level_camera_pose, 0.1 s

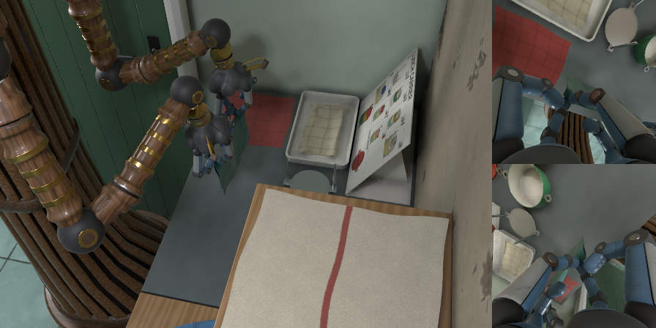R -145 1161 1034, 19 98 6, -86 14 50, 0, tips 0 0 172, 34 0 132, 0 17 180, -34 0 132. L -92 1161 1228, 16 98 -7, 81 -17 -56, 0, tips 0 -1 171, 34 0 132, 1 -18 181, -34 0 132. Base. Camera 2155, -5 75 66, 100 6 0
R464790508519598506414514550000t500500500i500500500m500500500r500500500 L477790557516598493581483444000t500500500i500500500m500500500r500500500 B500500500

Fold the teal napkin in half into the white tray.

R464790510520598506415514550000t500502499m500493497 L478790558517598493581482444000t500499500m499505498r500500501
